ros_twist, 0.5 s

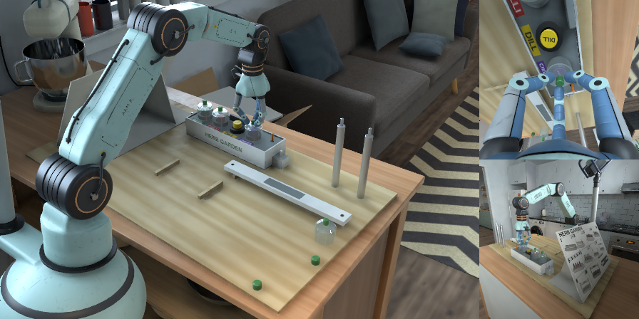R 578 -27 125, 1 -1 -100, 66 -75 2, 19, tips 0 -17 147, 16 9 146, -15 9 147. Base. Camera -557 -840 889, 67 51 -54, 60 -80 0

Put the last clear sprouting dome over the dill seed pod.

twist: {linear: {x: -0.018, y: -0.034, z: 0.025}, angular: {x: 0.00, y: 0.00, z: 0.00}}
gripper: {position: 0.027}
thumb: {thumb_x: 0.000, thumb_y: -0.005, thumb_z: 0.000}
index: {index_x: 0.001, index_y: 0.001, index_z: 0.000}
middle: {middle_x: -0.003, middle_y: 0.001, middle_z: 0.000}
cmd_vel: {linear: {x: 0.000, y: 0.000}, angular: {z: 0.000}}
